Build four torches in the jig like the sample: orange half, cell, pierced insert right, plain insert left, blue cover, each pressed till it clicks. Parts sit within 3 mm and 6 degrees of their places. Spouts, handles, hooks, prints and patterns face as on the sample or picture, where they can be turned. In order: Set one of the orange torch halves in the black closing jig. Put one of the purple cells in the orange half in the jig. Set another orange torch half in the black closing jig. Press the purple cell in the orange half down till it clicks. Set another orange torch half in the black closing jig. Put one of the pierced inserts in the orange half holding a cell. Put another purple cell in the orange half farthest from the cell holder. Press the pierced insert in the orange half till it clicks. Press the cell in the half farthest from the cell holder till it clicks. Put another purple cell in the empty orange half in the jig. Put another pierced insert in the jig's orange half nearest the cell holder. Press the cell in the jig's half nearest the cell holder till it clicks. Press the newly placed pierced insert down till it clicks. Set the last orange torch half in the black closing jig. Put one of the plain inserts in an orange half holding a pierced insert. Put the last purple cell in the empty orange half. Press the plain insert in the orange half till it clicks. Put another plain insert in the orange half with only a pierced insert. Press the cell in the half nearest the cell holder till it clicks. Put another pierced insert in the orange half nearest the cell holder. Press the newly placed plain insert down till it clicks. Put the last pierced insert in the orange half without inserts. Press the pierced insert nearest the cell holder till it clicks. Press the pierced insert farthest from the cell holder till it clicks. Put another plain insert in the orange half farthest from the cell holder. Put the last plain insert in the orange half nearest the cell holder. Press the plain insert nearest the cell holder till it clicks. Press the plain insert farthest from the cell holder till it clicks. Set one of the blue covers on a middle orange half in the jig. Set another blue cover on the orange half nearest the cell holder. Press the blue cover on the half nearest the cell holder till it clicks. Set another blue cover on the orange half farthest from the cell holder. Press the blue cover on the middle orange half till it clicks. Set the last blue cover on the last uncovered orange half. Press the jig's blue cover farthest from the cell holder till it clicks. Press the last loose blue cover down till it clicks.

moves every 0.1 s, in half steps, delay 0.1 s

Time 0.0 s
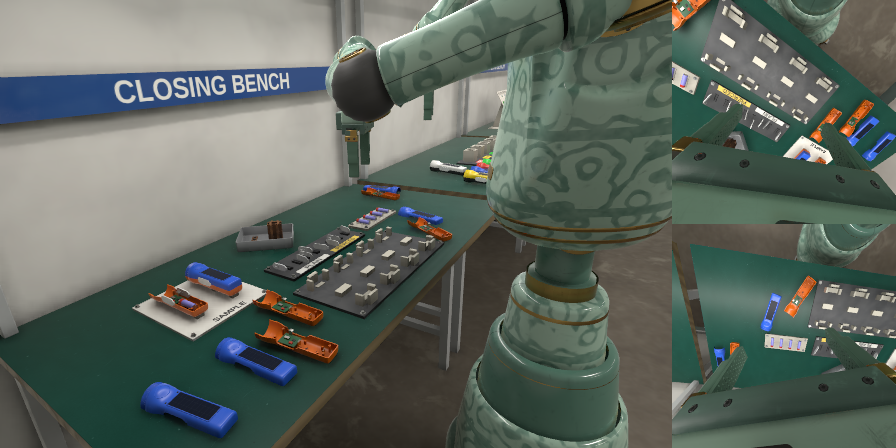C520 R563533542501600500476500403110e613426549 L510549467500600500475500403110e510504395

hold
B502501495
B507504482
R500500500 L500500500 B513507464
B519511448
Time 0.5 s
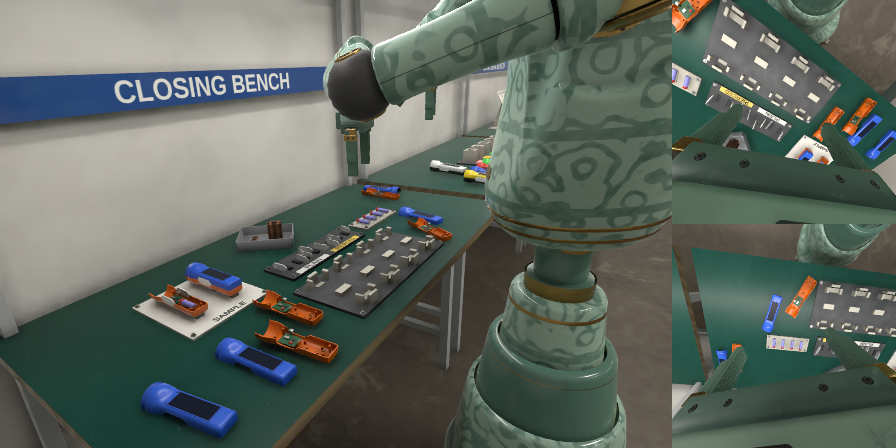C520 R566533543501600500471500404110e616426548 L509549470500600500470500404110e505504399

B523513437
B526514432
B526513431
B524512437
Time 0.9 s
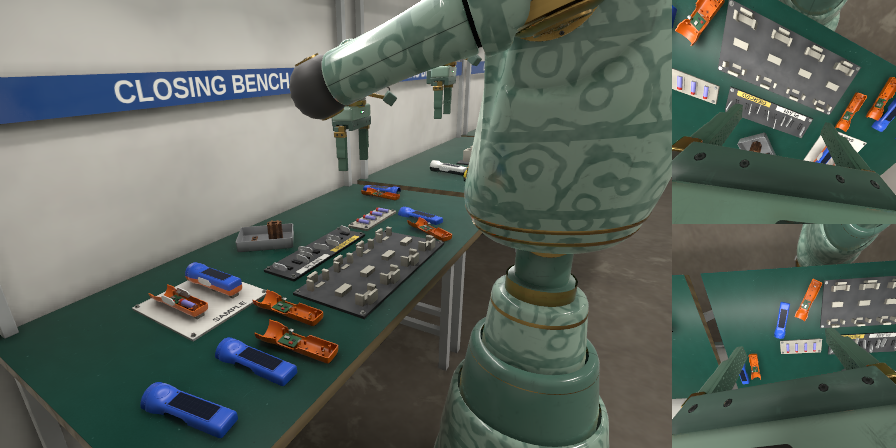C520 R577533546501600500454500411110e627426542 L507550486500600500453500412110e490504416

B520510447
B514508463
B507504481
hold
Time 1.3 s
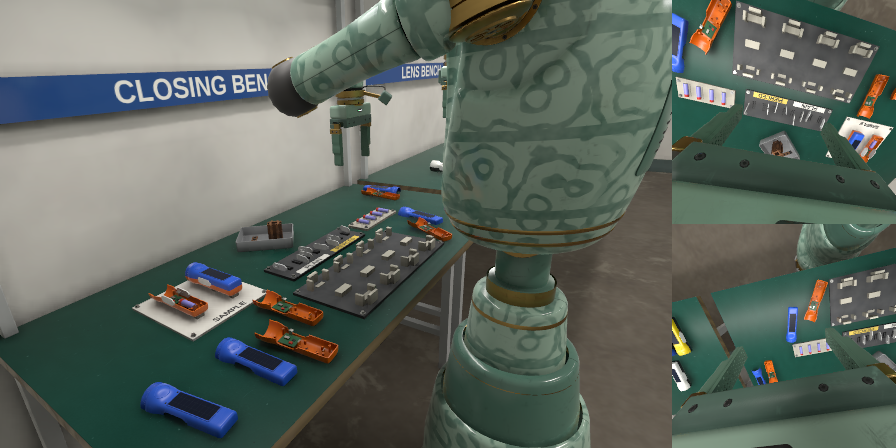C520 R583533547501600500444500417110e633426537 L507550496500600500443500418110e482504428

hold
hold
hold
R485504493500500500460e496512512 L491500488500500500460
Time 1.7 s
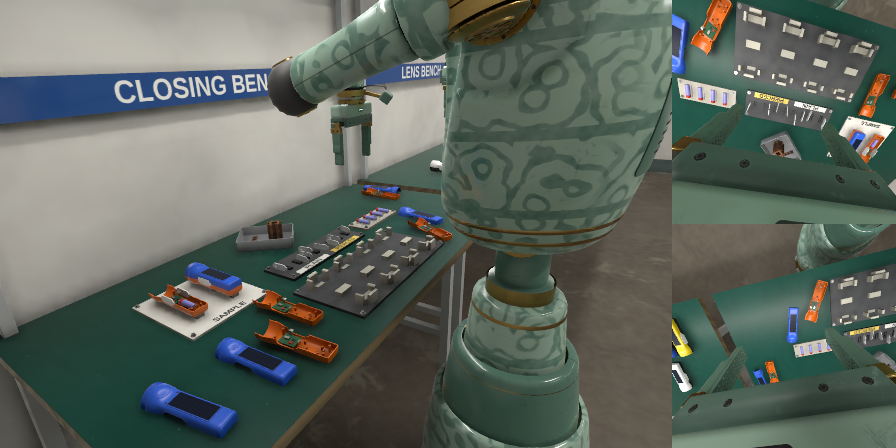C520 R584533547501600500444500417110e633426537 L507550495500600500443500418110e482504428

R467512487500498500460e483522528 L481502475500502500460
R439522477500498500460e454532543 L465506454500504500460
R413530468500498500482e423536549 L448508436500504500479
R398536461500496500500e406546551 L440510427500504500500
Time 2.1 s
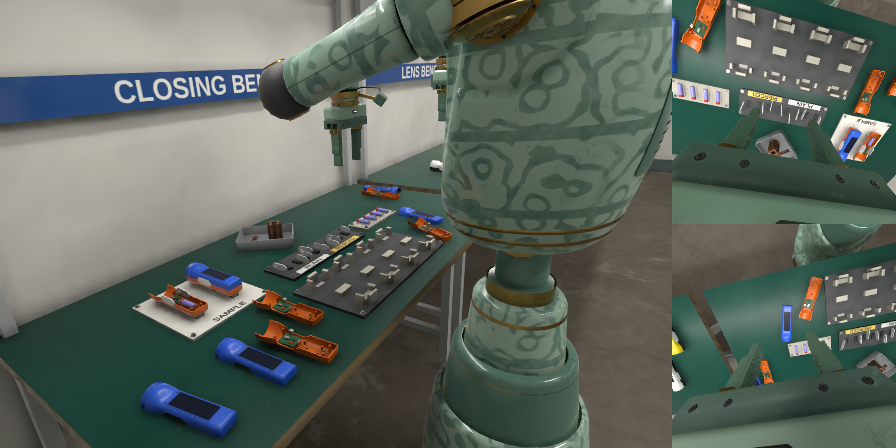C520 R572537544501600500445501417054e623432545 L500551487500600501441500419053e477506419

R397536460e406550546 L440508425498504499500
R398536461500496503500e405558537 L441508426498504499500
R400536462e407560528 L444508426498504499500
R398536461500496503500e405560517 L443508427500506500500
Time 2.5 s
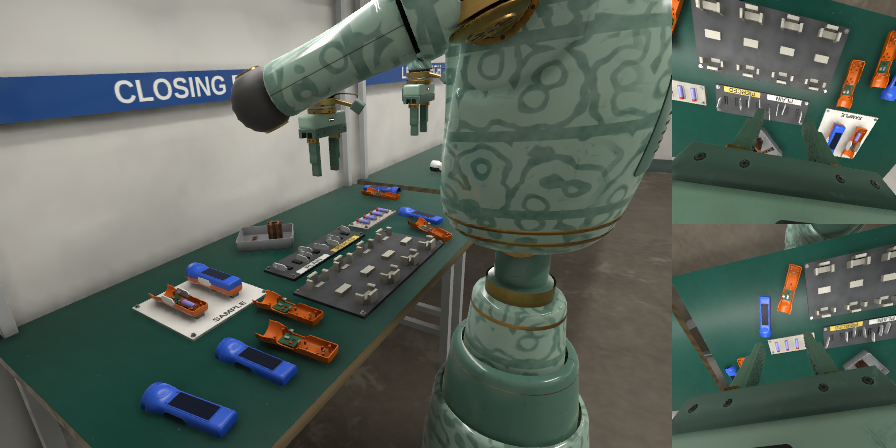C520 R551545536501600501447501415054e603443553 L488552472500600501439501421053e472508402

R397536460499496502500e401552503 L441510426
R397536460499496502500e402552495 L441510426499504502500
R403534462499496504500e412554489 L444508428497504500500
R427528470e441552494 L459506445498504499500
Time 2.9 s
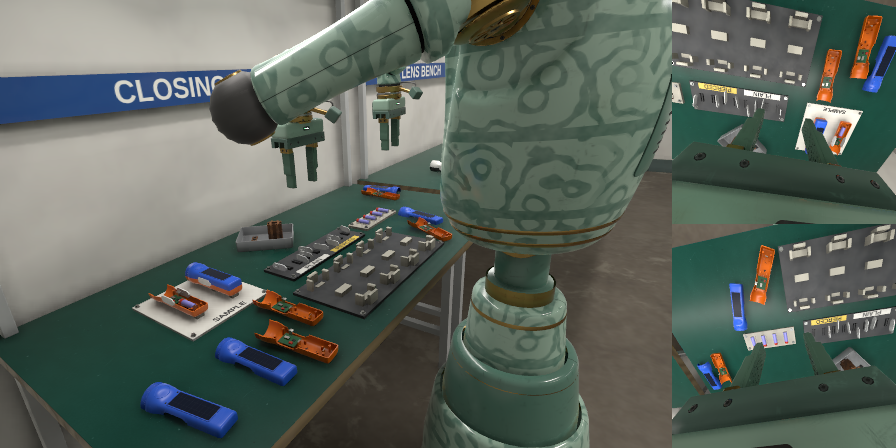C520 R530552528501600500449501414054e582454552 L475554457500600500436500423053e470509385

R454516481e469548501 L473504466
R479506494499498502500 L488502486
L497500495499500502500
hold
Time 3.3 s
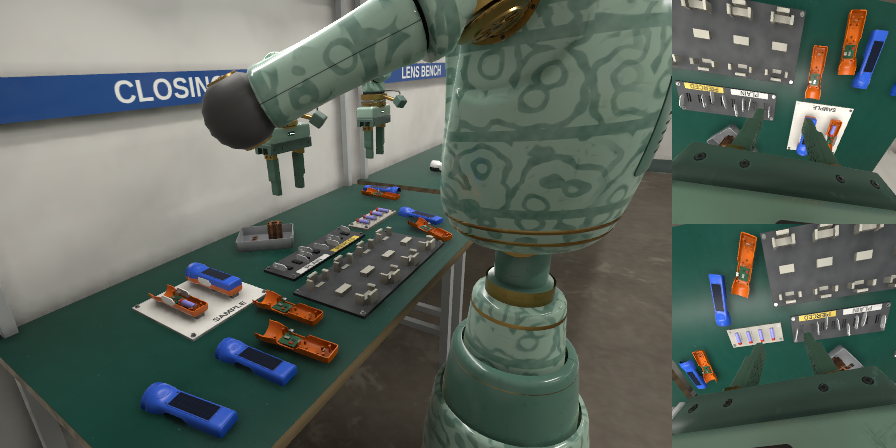C520 R524555526500600500450500413054e578460552 L472555452500600500436500424053e470509380

hold
hold
hold
R500504500 L502502501e496494499
R498516499e496518502 L502514501e486488499
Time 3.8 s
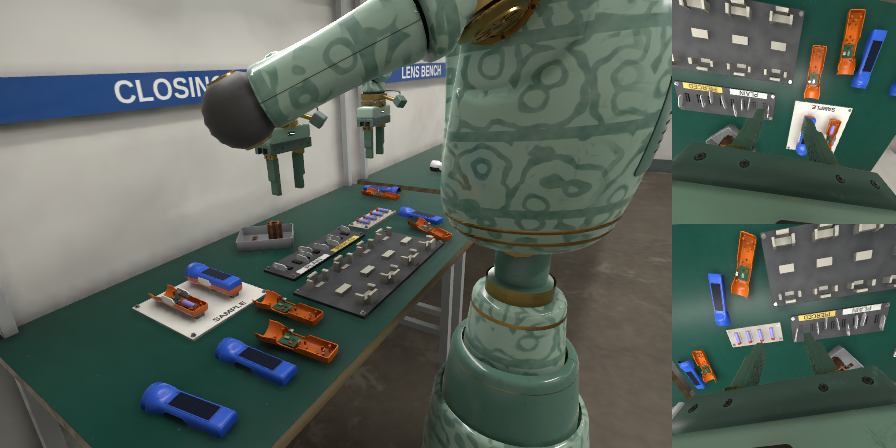C520 R524555526500600500450500413054e578460552 L472555452500600500436500424053e470509380

R498532499e493534502 L500532500e481494498
R498548499e491542505 L500546500e481506498
R500554500e489544504 L500552500e483516499
R501550498e489544504 L501550498e484522500
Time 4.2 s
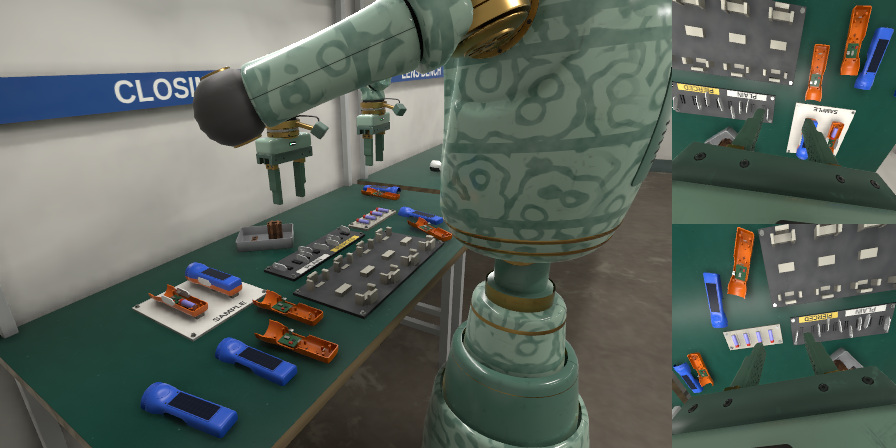C520 R523563526500600499450500413054e577468553 L472563452500600500436500424053e466510380

R501544498e491540505 L501546498e486526502
R500542500e491538505 L501544498e486526502
R500542500e491538505 L501542498e486528502
R500542500e491538505 L500542500e486528502
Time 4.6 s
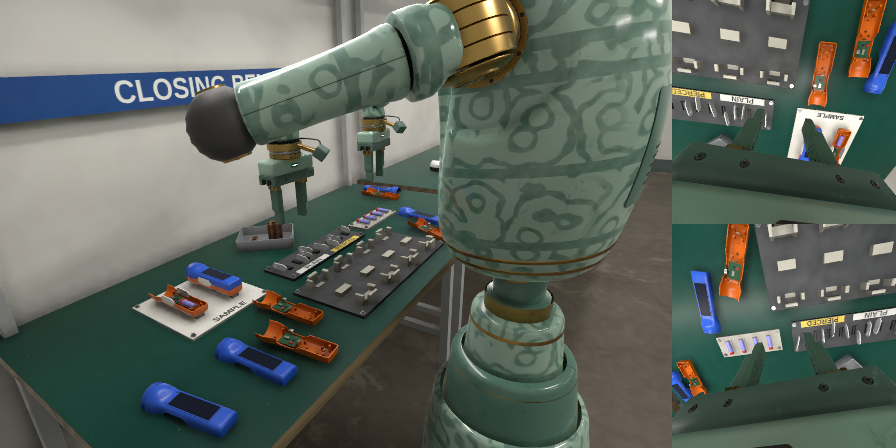C520 R523573526500600500450500413054e575476554 L472573452500600500435500424053e463515380

R501538498e492536507 L500538500e485524503
R503530500e497532508 L501530498e483518502
Re499518504 Le488504503
hold
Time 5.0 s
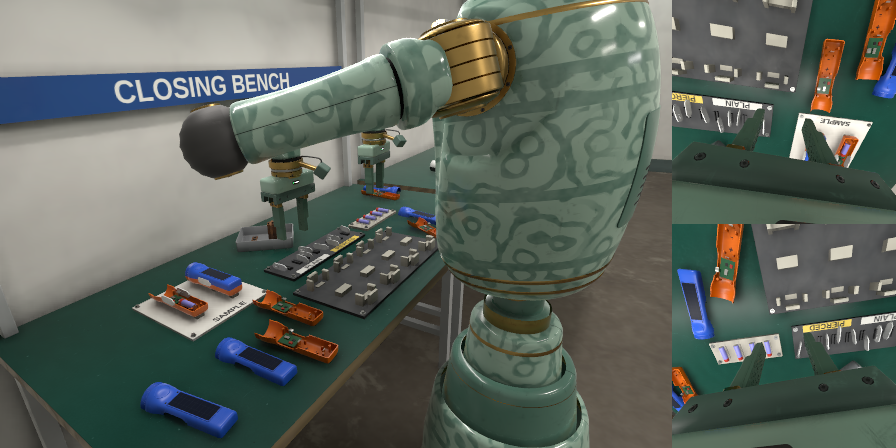C520 R523580526500600500450500413054e574482556 L472580452500600500436500424053e460519381

hold
hold
hold
R514508498500504500500 L504506485500498500500
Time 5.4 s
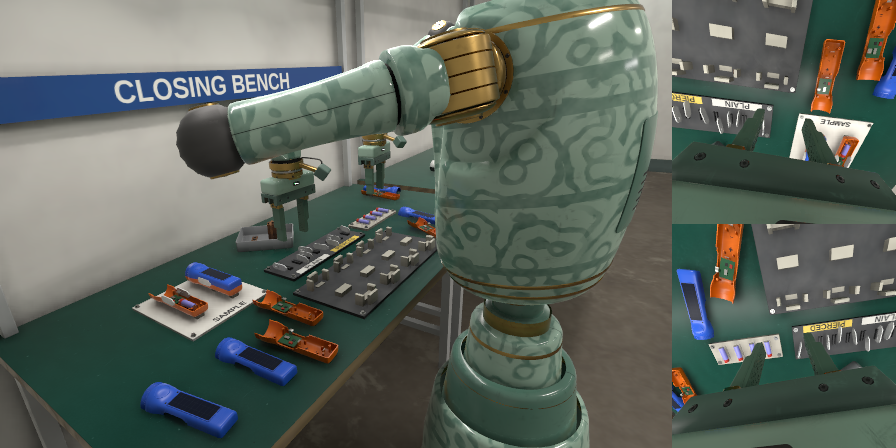C520 R524580526500600500450500413054e574482556 L472580452500600500436500424053e460518381

R529514495502510501500 L507510468500496500500
R546522493503516500500 L512518446502494501500
R555526492503520500500e521506512 L513524431502492501500
R560530491502522501500e526512515 L515528420500492503500
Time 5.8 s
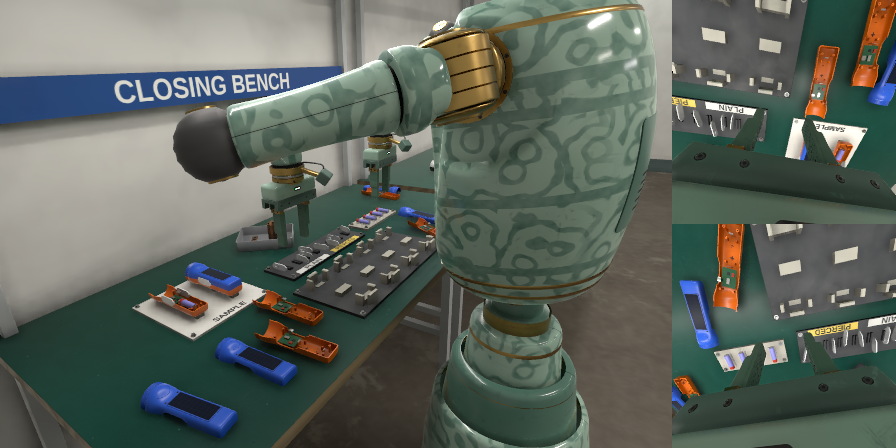C520 R530583525500600501443501418054e577483557 L473583444499600501438500421053e462520371

R562530493503524502500e526516515 L517530414500492503500
R562528493503524502500 L518528412502490501500
R563530491502522501500 L520532409502490501500
R560528491502522501500 L518532412502492501500
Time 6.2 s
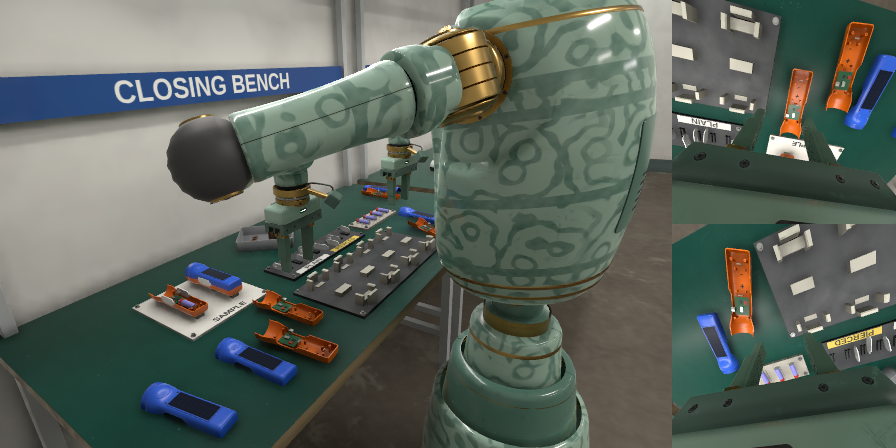C520 R543589523498600503430501428054e583486560 L476589427498600502443500418053e468520353

R560530491502524501500 L518532412500492503500
R562530493502524501500e530534513 L518530412500490503500
R561530494502522501500e533536513 L517532414502490501500
R559534493502520501500e518532506 L516534421502492501500
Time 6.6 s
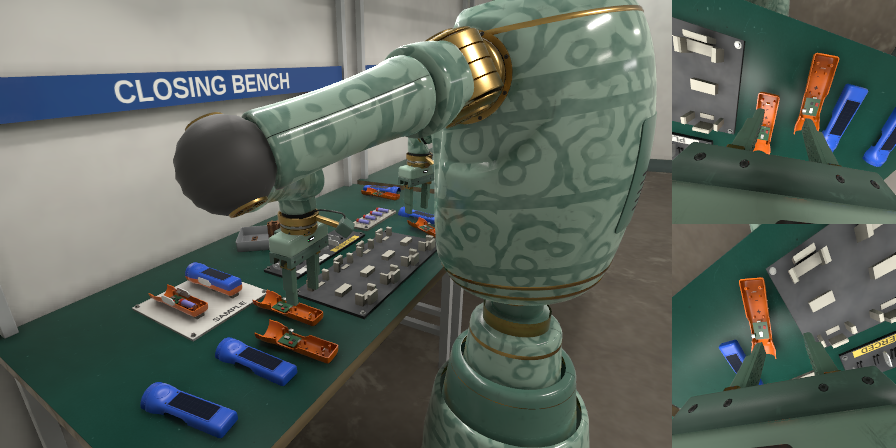C520 R555595521498600504419500441054e589493563 L480596408496600502449500414053e478516337

R552538492502518501500e487516497 L515534433502494501500
R535534494502514501500e462500490 L508530458
R518526496502508501500e450492486 L503526480500496500500
R506514499 L501514493
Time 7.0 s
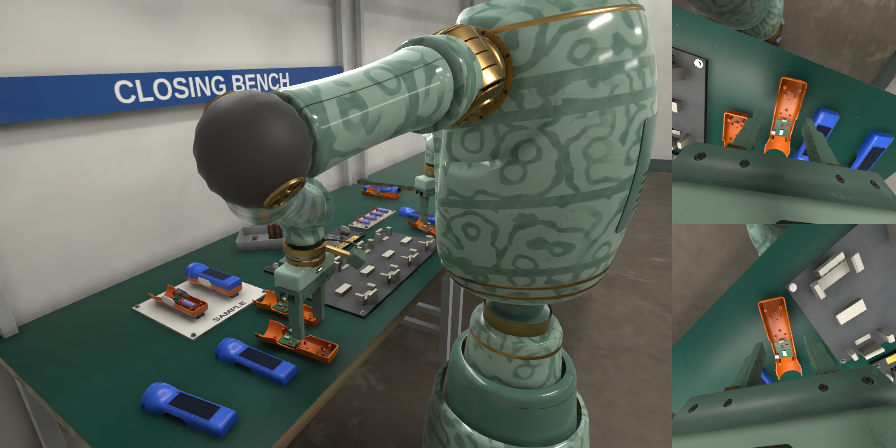C520 R564603520497600505413500451054e584494562 L482603397495600503452500412053e483514331

R502504501
hold
hold
hold
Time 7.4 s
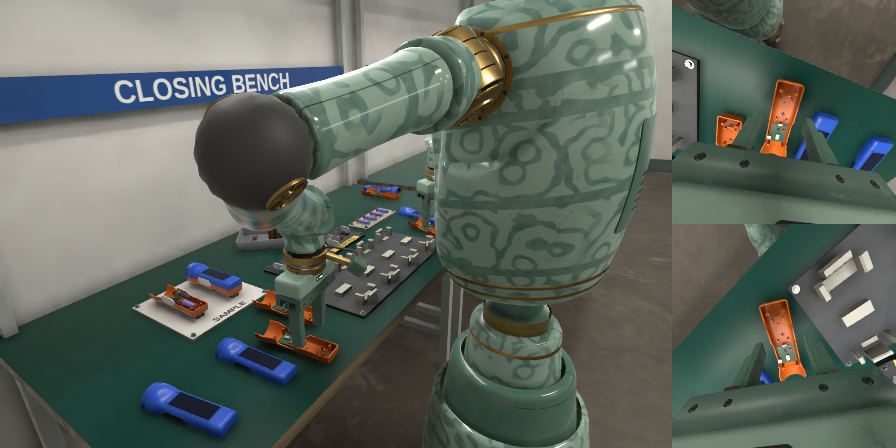C520 R565604520497600506413500451054e583494561 L482604396495600503453500412053e483514331

R500486500e512494501 L498514503499500502500
R499470502e526482505 L496526505499500504500
R495454503e539476505 L498532503
R491450505e542472505 L500530500
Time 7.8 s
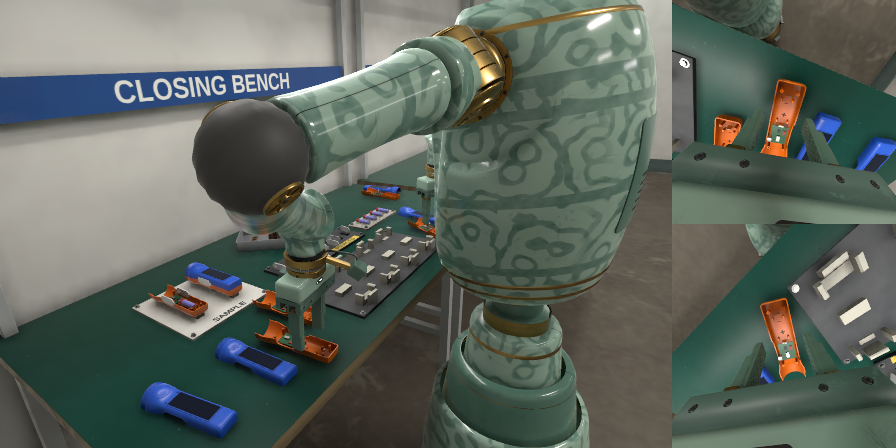C520 R564600520497600506413500451054e587491562 L481607397493600503453499412053e482517333

R492456504e527472501 L500520500
R493470505 L500512500
R498486503
hold
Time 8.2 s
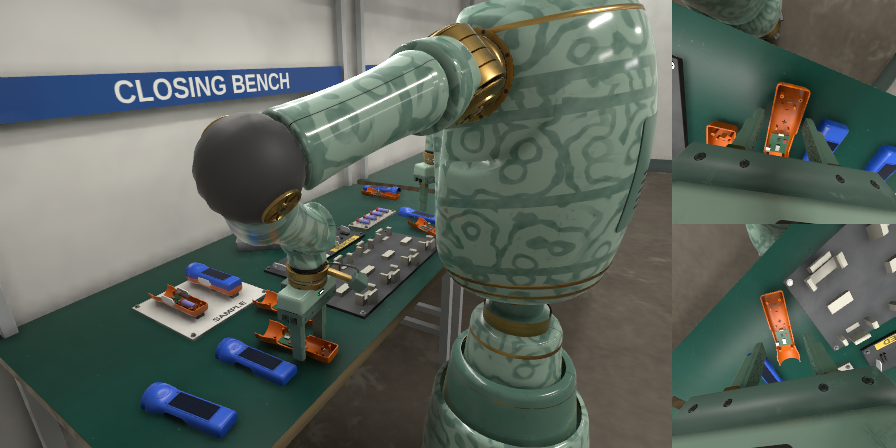C520 R563592521497600506413500451054e592486562 L481611397493600503453499412053e481518334

R500500500
L501498498500500500477
hold
hold
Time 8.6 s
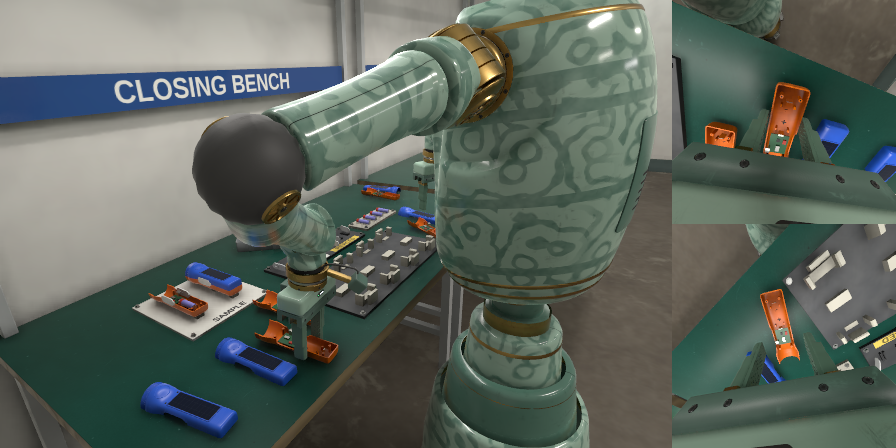C520 R562592522497600506413500451054e591486562 L481611397493600503453499412038e481518334

L502500501
hold
hold
L500500500500500500490
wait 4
R500498503
R500498510503500500500
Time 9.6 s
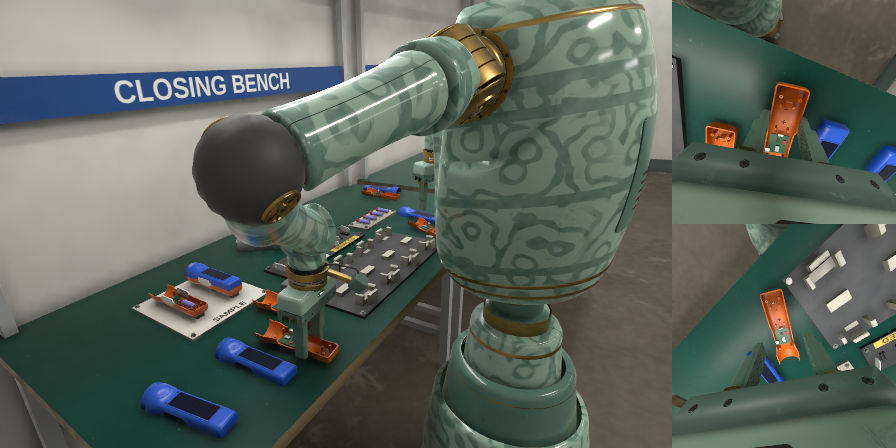C520 R563592522497600506413500451054e591486562 L481611397493600503453499412038e481518334

R497496526504500501500
R495492545509498502500
R495488562513496503500
R497484579516494502500e546482500
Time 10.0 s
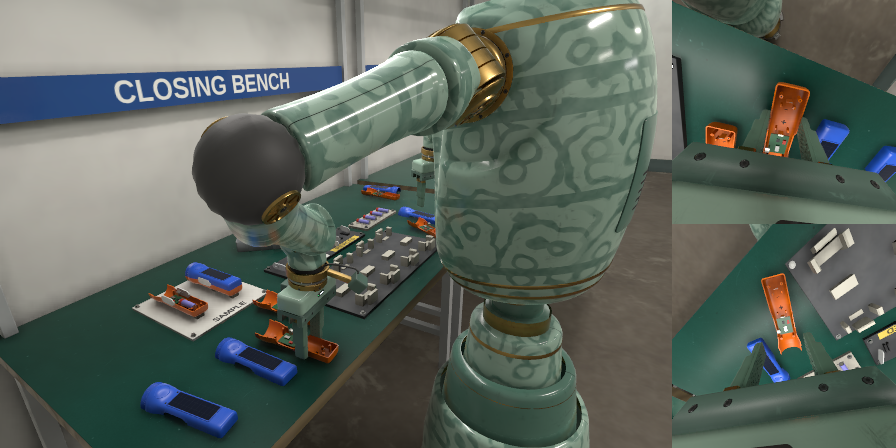C520 R562590530496599512413502450054e596483562 L481611397493600503453499412038e481518334

R500478594519494502500e557480499
R504472608520492500500e566478496
R511468615521492499500e569482493
R519466622522492497500e577490492
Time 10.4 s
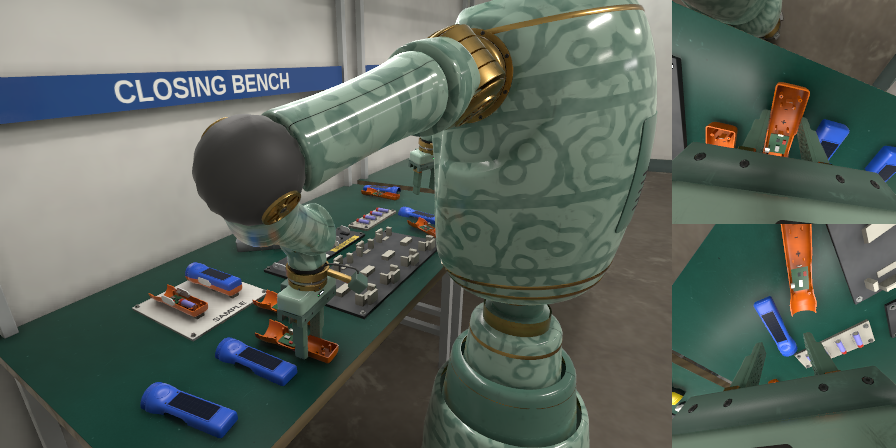C520 R563585551494597524416508446054e609479561 L481611397493600503453499412038e481518334

R526466622521490496500e581498490
R537468618518488496500e590508486
R543474610515488494500e588518485
R546482600511486493500e581532485
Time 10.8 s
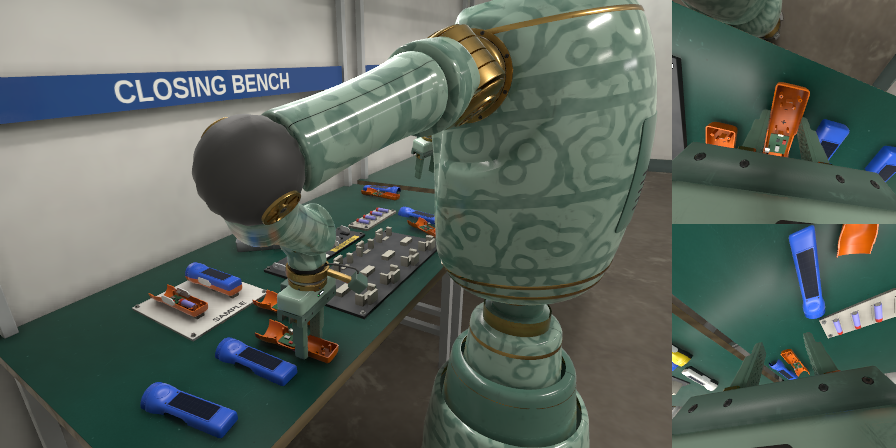C520 R570579575494593535421517441054e628480558 L481611397493600503453499412038e481518334

R545494589508482493500e575544485
R540504575503478492500e570556486
R533518559501472493500e558570487
R520532539495468491500e543582491
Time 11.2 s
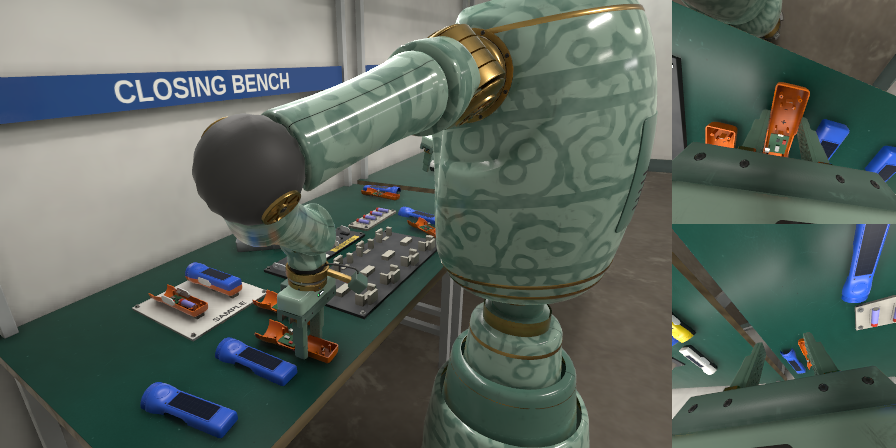C520 R578580591493593536432522430054e642492555 L481611397493600503453499412038e481518334

R505544519491462488500e522590497
R490552500487454485500e504600501
R471556482484446482500e485604503
R451552469481438482500e463594509
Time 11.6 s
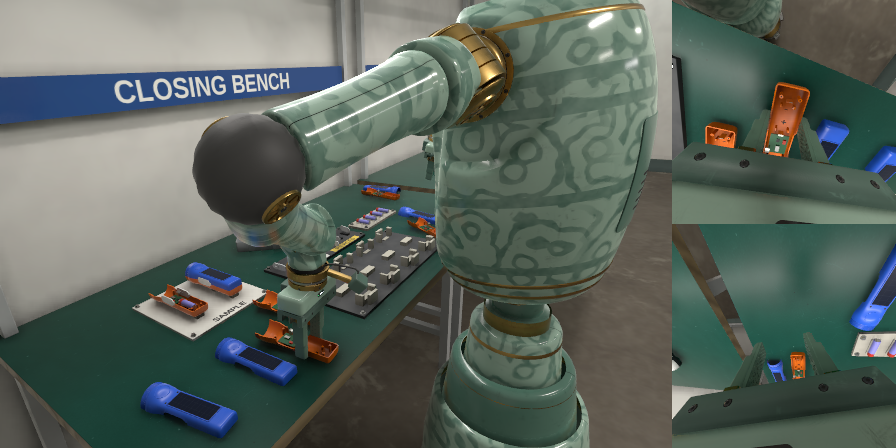C520 R576591592493597524460519410054e644512555 L481611397493600503453499412038e481518334

R427538460481432485500e442584513
R418530456483428486500e432574513
R411518455486426489500e425560512
R409504457489426491500e423544511
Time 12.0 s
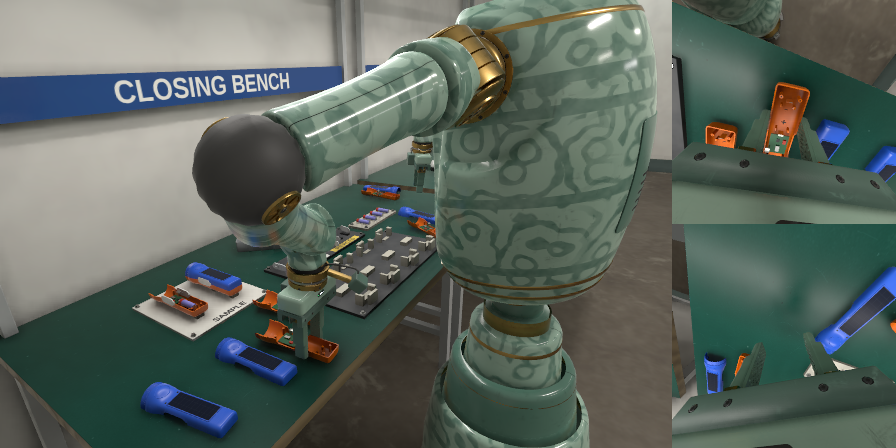C520 R560598583495600507512508401054e630527558 L481611397493600503453499412038e481518334

R414494461492430494500e421530510
R419488464494434495500e424520509
R428484469497440495500e430510508
R437482473498446496500e438504505
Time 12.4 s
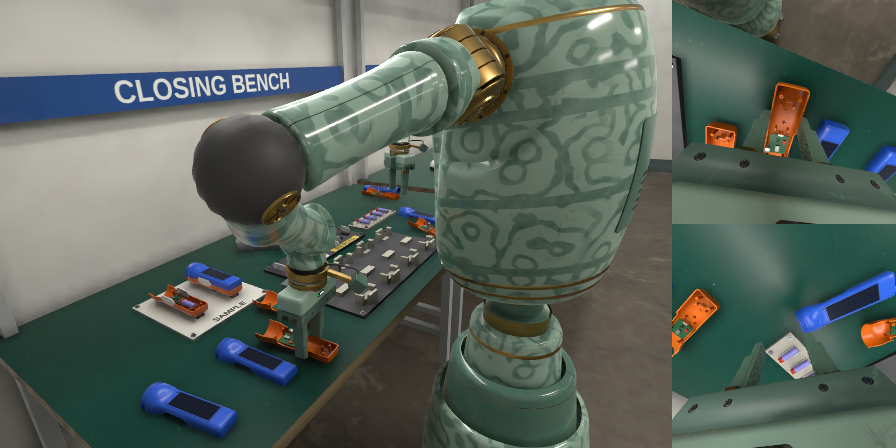C520 R543596576498600500557502418054e614532560 L481611397493600503453499412038e481518334

R448478479500454497500e448500502
R460480484500464497500e459498501
R473486489501476498500e470498502
R485492493500486500500
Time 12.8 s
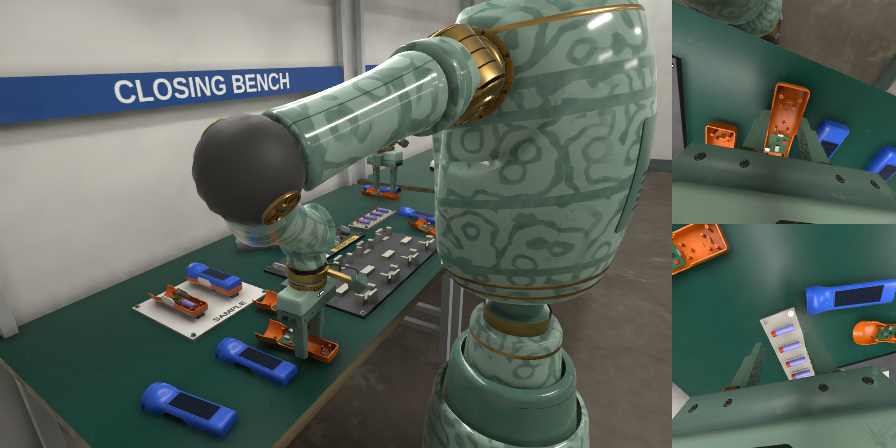C520 R534592573500600500577500436054e605531560 L481611397493600503453499412038e481518334

R495498496
R498498499
hold
hold
R500514500500500500506 L500484500
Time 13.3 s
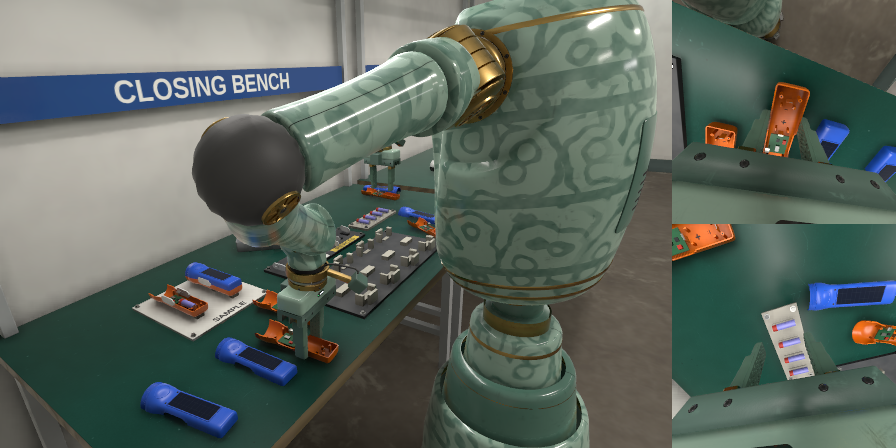C520 R533592572500600500578500438054e604532560 L481611397493600503453499412038e481518334

R502532501 L502466501
R503546500 L507446511
R503552500503500500500 L513438525500502500500
R500544500 L526446548498504499500
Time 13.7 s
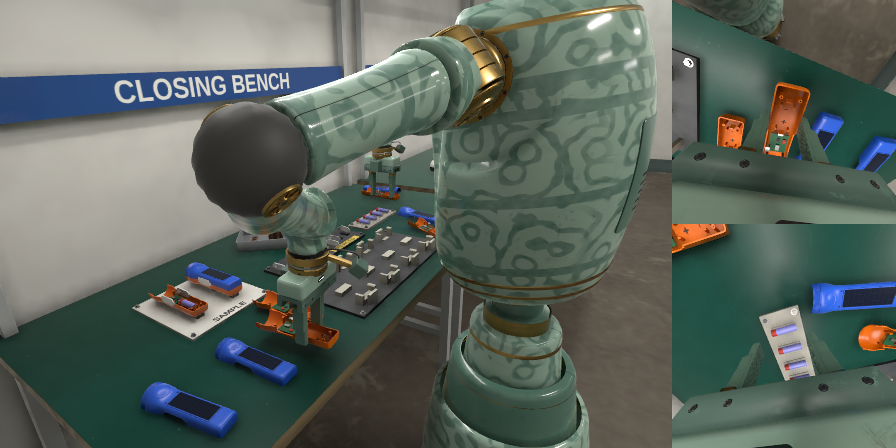C520 R533600573500600500578500438060e603535559 L483602399493600503453499412038e482515333

R500532500 L537464570497504498500
R500516500 L544480583498504496500
L543490587500504497500e446546595
L546496587500506497500
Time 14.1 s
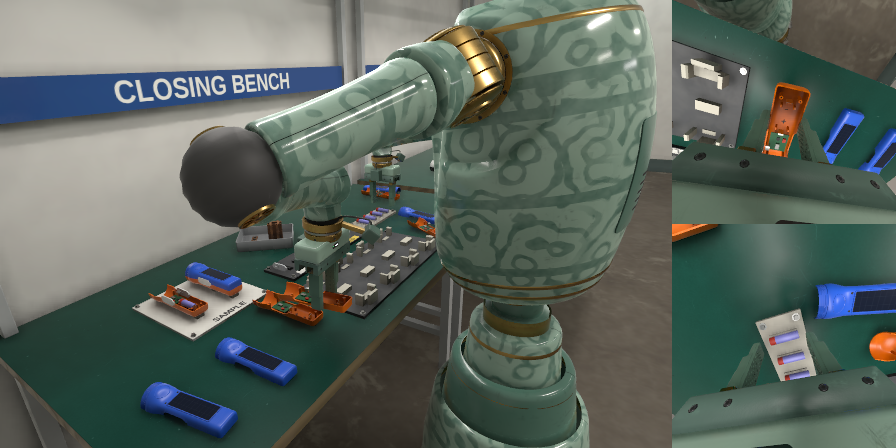C520 R533605572500600501578500438060e603537558 L491597415495600502450499413038e472524347

L546496587498506499500
L546496587500506497500
L546496587
L545496586500504497500
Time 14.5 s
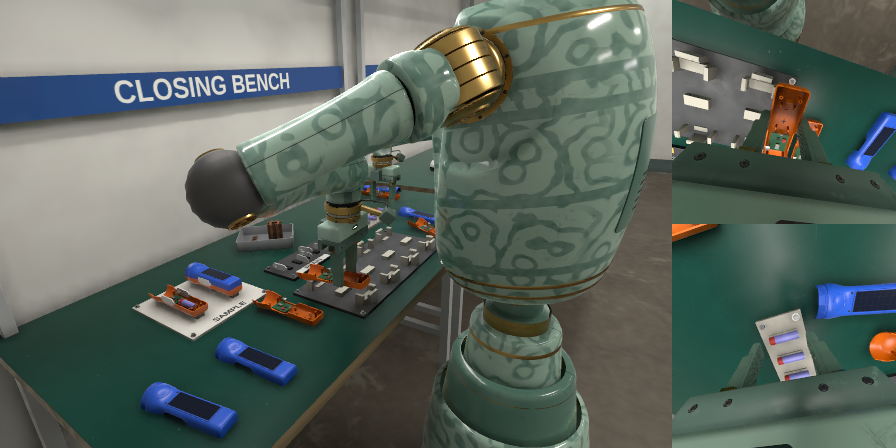C520 R533605572500600501578500438060e603537558 L501596433497600501447499415038e465532371

L546496587500506497500
L546496587500506497500
L546498584
L541502578501504498500
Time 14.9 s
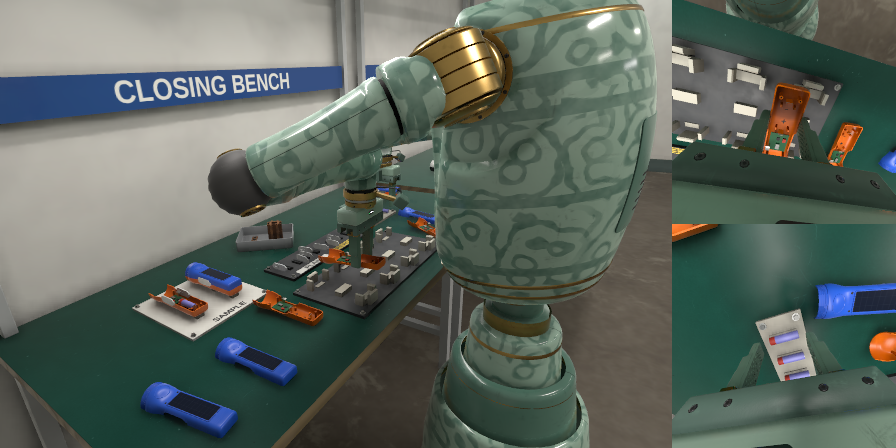C520 R533605572500600501578500438060e603537558 L510595451498600500444499417038e465535396

L537506567501506498500
L524512544
L512516520501502498500
L503512505
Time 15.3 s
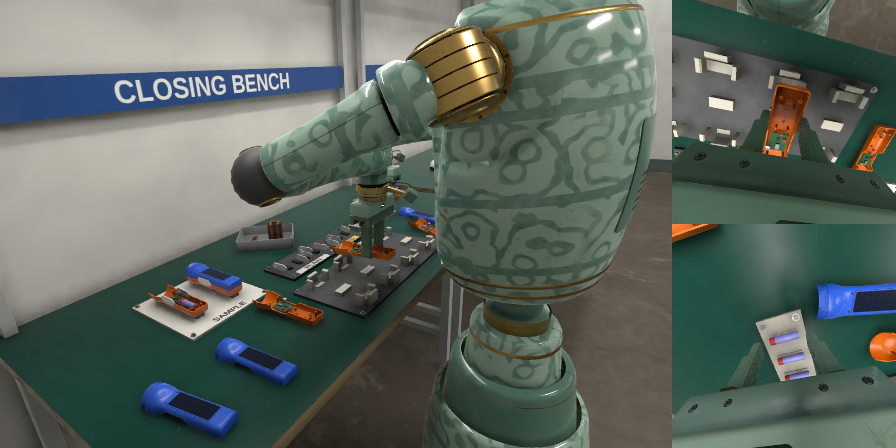C520 R533605573500600501578500438060e603537558 L516598461499600500442500419038e469537407

hold
L500500500
hold
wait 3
R498508499500494500500 L501514498499498502500
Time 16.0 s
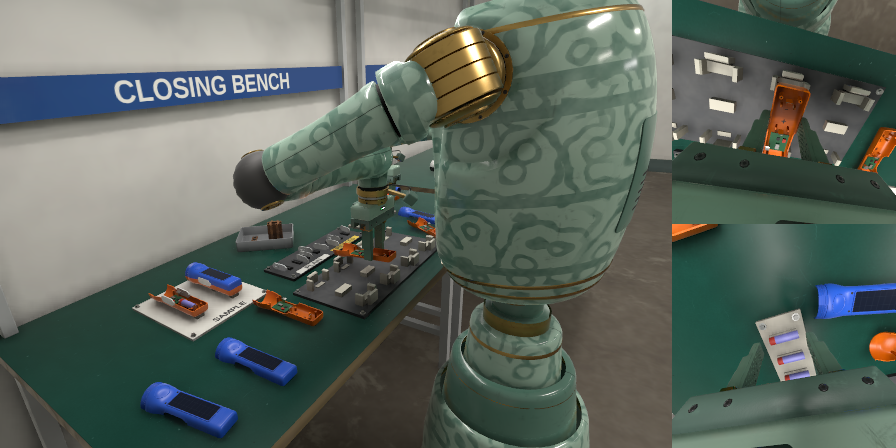C520 R533605572500600501578500438060e603537558 L516599461500600500442500419038e469538407

R498516499497488500500 L501528496499496504500
R498520499497490500500 L501528498500496503500
R498518499 L500520500
R500514497 L500516500
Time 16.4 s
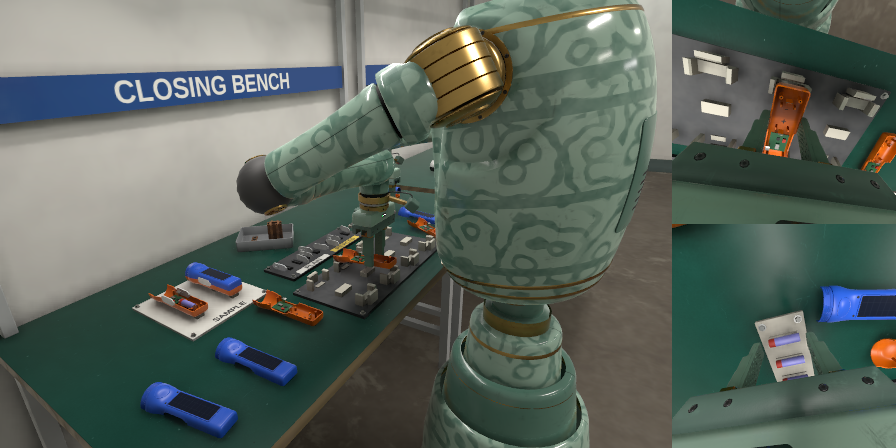C520 R533608572500600499582499443060e602539557 L516603461498600500444499417038e470541406

R501508498 L498516499
L499516502
R500500500500500500477 L498514499
L497512500
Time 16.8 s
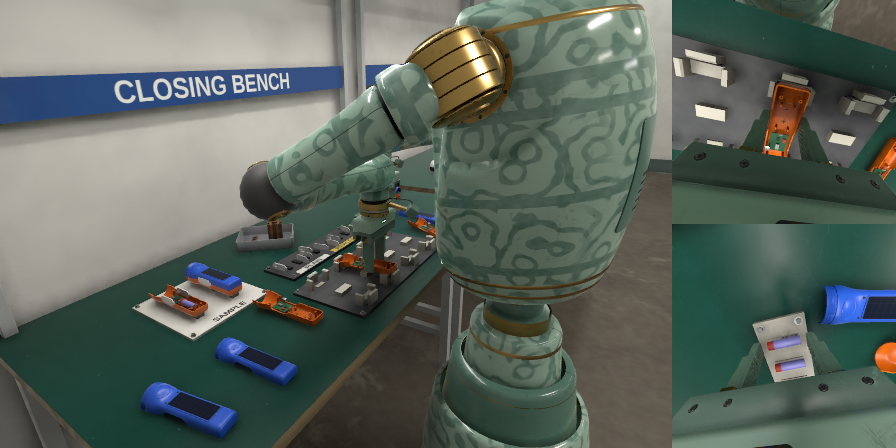C520 R533609572500600499582500443060e602539557 L516607461498600500443499418038e471543406

L497510500498498499513
hold
L500500500500500500500
hold
